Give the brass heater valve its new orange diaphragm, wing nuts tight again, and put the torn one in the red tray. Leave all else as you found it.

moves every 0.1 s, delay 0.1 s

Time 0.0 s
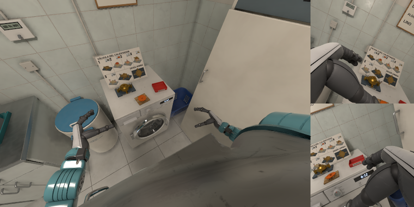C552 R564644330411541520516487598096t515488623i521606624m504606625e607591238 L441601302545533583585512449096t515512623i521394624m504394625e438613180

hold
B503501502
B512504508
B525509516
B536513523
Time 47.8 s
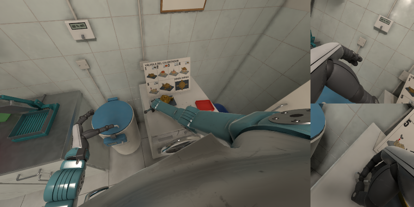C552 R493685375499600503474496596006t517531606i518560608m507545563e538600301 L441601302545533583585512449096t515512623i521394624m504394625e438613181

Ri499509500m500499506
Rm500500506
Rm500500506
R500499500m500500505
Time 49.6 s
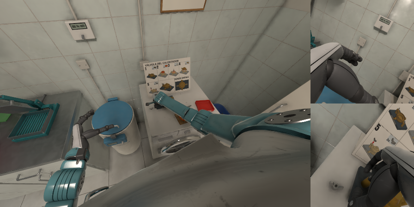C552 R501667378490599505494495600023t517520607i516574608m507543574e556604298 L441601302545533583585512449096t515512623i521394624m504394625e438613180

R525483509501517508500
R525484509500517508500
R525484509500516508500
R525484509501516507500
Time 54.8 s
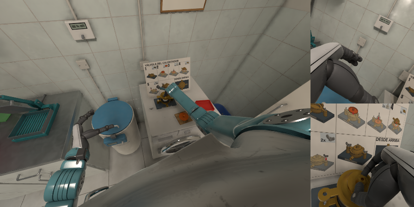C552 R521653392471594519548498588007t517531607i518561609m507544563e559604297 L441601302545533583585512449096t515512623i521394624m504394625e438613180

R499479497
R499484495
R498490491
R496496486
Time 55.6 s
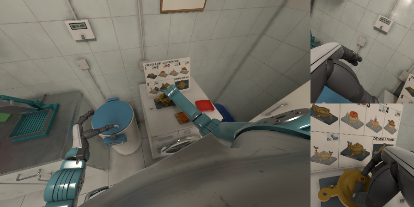C552 R517653377471594518548498588007t517531607i518561609m507544563e562610286 L441601302545533583585512449096t515512623i521394624m504394625e438613180

R489531460
R489531460e500510472
R489530464e499507475
R491528469e497506479
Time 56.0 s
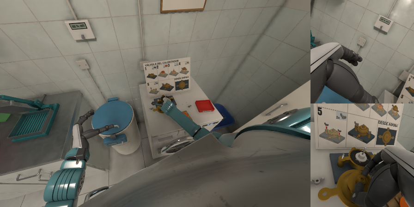C552 R513666362471594519548498588007t517531607i518561609m507544563e562613277 L441601302545533583585512449096t515512623i521394624m504394625e438613180

R494523478
R497520488
R498518494e499499502
R500516497e503498508
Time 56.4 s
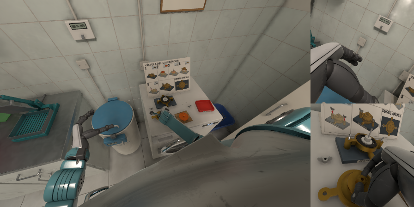C552 R510676354471594518548498588007t517531607i518561609m507544563e560615270 L441601302545533583585512449096t515512623i521394624m504394625e438613180

R501509499e503498507
hold
R500499500
hold
R500501500t501508496i502491495
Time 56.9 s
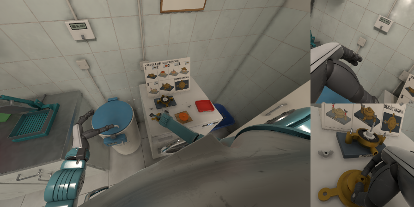C552 R510680354471594518548498588007t517531607i518561609m507544563e561615272 L441601302545533583585512449096t515512623i521394624m504394625e438613180

Rt500503499i500497499
Rt500499500i500501500
Rt500498500
Rt500498500i500502500
Rt500497500i500502500
R500500500t499494500i499507500m500500502
Rt499490500i499511499m500499506
Rt499493500i499509499m500498507
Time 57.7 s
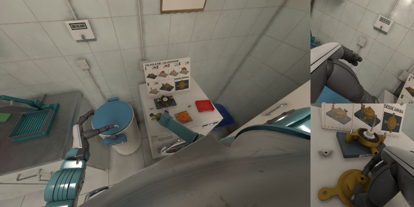C552 R510680354471594518548498588013t517527607i517565609m507544563e561615272 L441601302545533583585512449096t515512623i521394624m504394625e438613180

Rm500499507
Rm499500505
Rm499501504
Rm500501502
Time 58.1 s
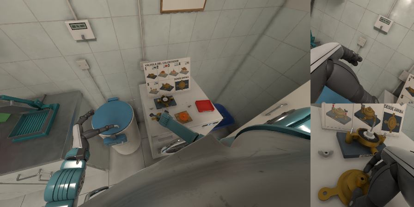C552 R510680354471594518548498588024t516520607i517574608m506543572e561615272 L441601302545533583585512449096t515512623i521394624m504394625e438613180

R500499500
R500498500
hold
hold
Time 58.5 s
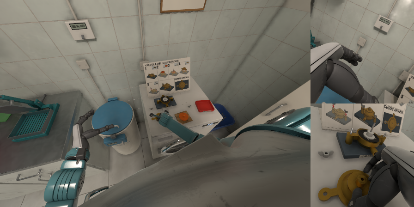C552 R510679354471594518548498588024t516520607i517574608m506544574e561615272 L441601302545533583585512449096t515512623i521394624m504394625e438613180

hold
R503490505
R506480511
R512478524
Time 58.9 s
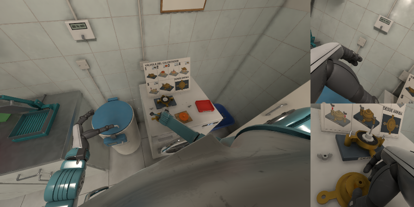C552 R511676355471594518548498588024t516520607i517574608m506544574e562615272 L441601302545533583585512449096t515512623i521394624m504394625e438613180

R517480536
R521481543
R521481543
R520481542
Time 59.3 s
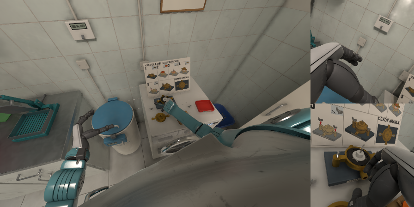C552 R520667373471594518548498588024t516520607i517574608m506544574e565610284 L441601302545533583585512449096t515512623i521394624m504394625e438613180

R519483539e504486529
R515489530500501500500
R510496519
R504499509
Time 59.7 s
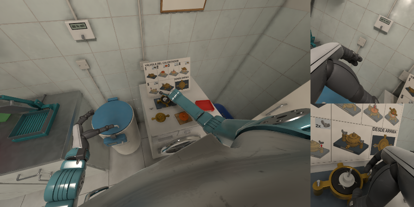C552 R526662385471594518549498587024t516520607i517574608m506544574e566606292 L441601302545533583585512449096t515512623i521394624m504394625e438613180

R501499503500500500500
hold
hold
R493508506
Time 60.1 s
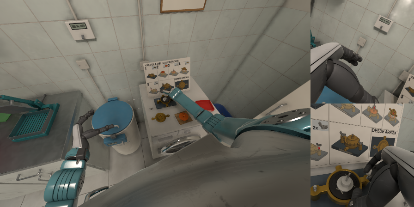C552 R526662387471594518549498587024t516520607i517574608m506544574e566605294 L441601302545533583585512449096t515512623i521394624m504394625e438613180

R486515513
R486517513
R491516508
R496516503
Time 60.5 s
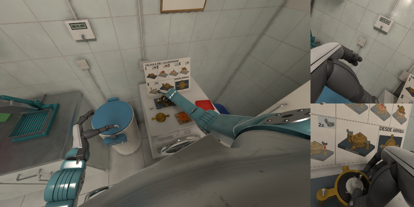C552 R522668391471594518549499587024t516520607i517574608m506544574e559604298 L441601302545533583585512449096t515512623i521394624m504394625e439613180

R499516501
R500510500
hold
R500500500
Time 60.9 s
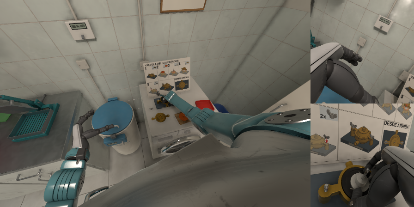C552 R521673392471594518549498587024t516520607i517574608m506544574e554603300 L441601302545533583585512449096t515512623i521394624m504394625e438613180

hold
Rt500503500i500497500
Rt501506500i501495500
Ri501495500
Ri501495500
Ri500495500
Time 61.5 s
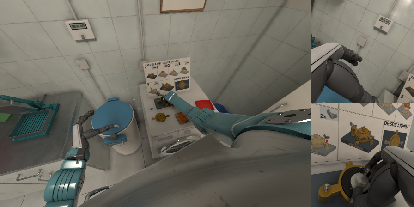C552 R521673392471594518549498587018t517524607i517570608m506544574e554603300 L441601302545533583585512449096t515512623i521394624m504394625e438613180

Ri500495500
Rt500502500i500495500
Rt500503500i501495500
Rt500504500i500499500
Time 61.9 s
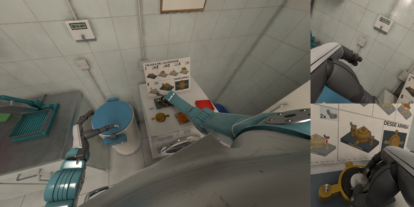C552 R521673392471594518549498587012t517527607i518564608m506544574e554603300 L441601302545533583585512449096t515512623i521394624m504394625e438613180

Rt500504499
Rt500500499i500499499
Rt500500499i500496499
Rt500502498i501493497m500500497
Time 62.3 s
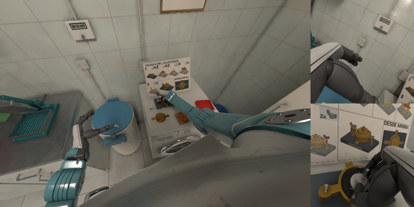C552 R521673392471594518549498587009t517529607i518564608m507544574e554603300 L441601302545533583585512449096t515512623i521394624m504394625e438613180

Rt501505498
Rm500500497
Rt500505498i501493497m500500497
Rm500500497
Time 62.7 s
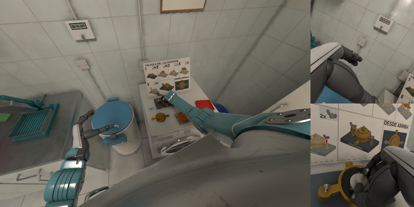C552 R521673392471594518549498587008t518530606i518562608m507544571e554603300 L441601302545533583585512449096t515512623i521394624m504394625e438613180

Rm500500497
Rm500500497
R500498500
R500489500m500500497
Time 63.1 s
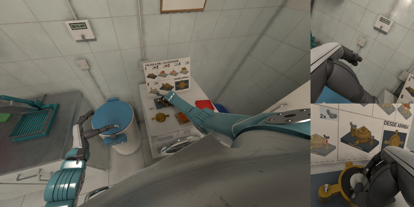C552 R521673392471594518549498587008t518530606i518562608m507544567e554603300 L441601302545533583585512449096t515512623i521394624m504394625e438613180

R501480500
R502476500
R503478500m500501498
R506482500500501500500
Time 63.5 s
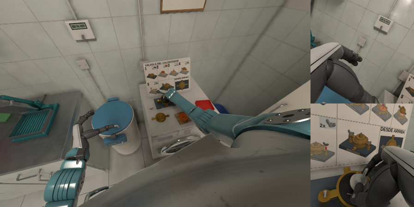C552 R522664392471594518549498587008t518530607i518562608m507544564e559604298 L441601302545533583585512449096t515512623i521394624m504394625e438613181

R511487500500502500500
R521493501500504500500e515499499
R530499501500506500500e518499498
R540508501500508500500
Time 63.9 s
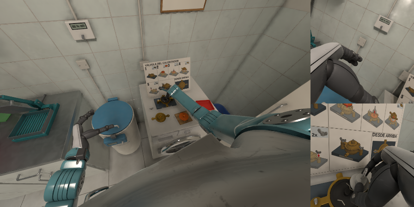C552 R527660392471594519552498586008t518530607i518562608m507545563e563604298 L441601302545533583585512449096t515512623i521394624m504394625e438613180

R547514501500510500500
R551518500500511500500
R548519501500510500500
R538520501500507500500
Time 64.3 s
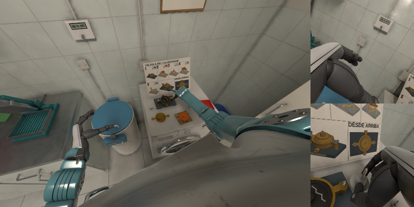C552 R549666392475594524565498576008t518530607i518562608m507545563e570603295 L441601302545533583585512449096t515512623i521394624m504394625e438613181

R525520500500505500500
R515518500500504500500
R509517500
R506519500500501499500
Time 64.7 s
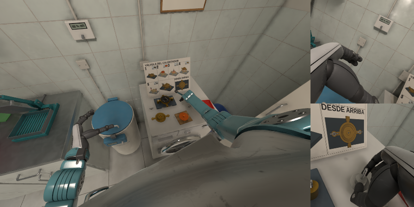C552 R559674393476594525570499572008t518530607i518562608m507545563e569603297 L441601302545533583585512449096t515512623i521394624m504394625e438613181

R504520500500501499500
R502520500
R500519500
R499512500
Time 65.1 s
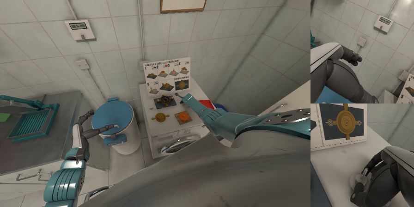C552 R560682393477594525571499571008t518530607i518562608m507545563e564602300 L441601302545533583585512449096t515512623i521394624m504394625e438613180

hold
hold
hold
Rt500502499i501496499
Rt499500500i500499500
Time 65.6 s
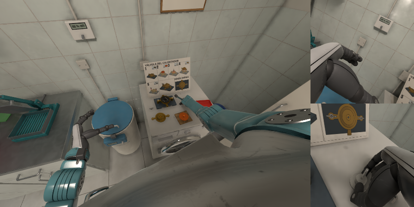C552 R560685393477594525571498571009t517530607i518563608m507545563e561600303 L441601302545533583585512449096t515512623i521394624m504394625e438613181

Rt500499500i500501500
Rt500498500i500502500
Rt500497500i500502500
Rt500496500i500503499
Rt499492500i499509499m500499504
Rt499493501i499509500m500499506
Rt499495500i499506500m500500507
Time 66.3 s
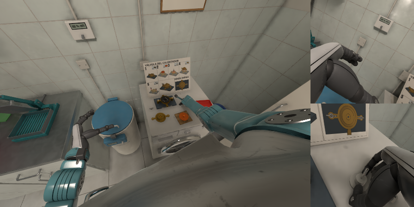C552 R560685393477594525571498571017t517525607i518568608m507545564e561600303 L441601302545533583585512449096t515512623i521394624m504394625e438613181

Rm500500506
Rm500500505
R500498500
Rm500500502
